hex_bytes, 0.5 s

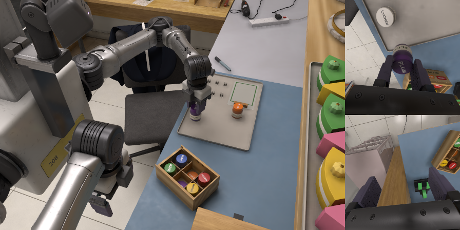R -147 574 335, 0 100 0, 34 0 94, 94. L 67 726 767, 0 100 0, 69 0 -73, 37. Camera 877, -2 71 70, 100 3 0

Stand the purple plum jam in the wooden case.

8007FF8008008008000002F7B5981D800800800B98
